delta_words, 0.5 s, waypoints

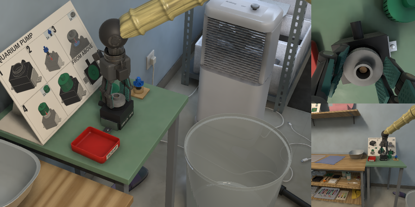R -109 1014 1286, 0 100 0, 81 0 59, 53. Camera 1109, 1 63 78, 100 -1 0

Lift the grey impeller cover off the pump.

R right 1 up 3 away 2 ccw 33 close 10
